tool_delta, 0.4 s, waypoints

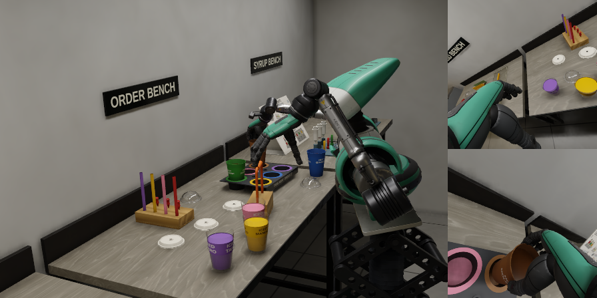R 125 591 2306, 3 100 5, -60 -2 80, 72, tips 15 4 124, 22 89 125, 4 94 125, -13 93 121, -28 89 109. L 127 385 1295, 0 100 0, 99 0 -13, 96, tips 15 12 123, 21 -106 124, 4 -106 125, -13 -107 122, -28 -104 102. Base. Camera 751, -1 26 97, 100 5 0

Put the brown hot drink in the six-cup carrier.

R501499532500500500485t499528498i499489500m501488499r501494500 L500500500 B500500500
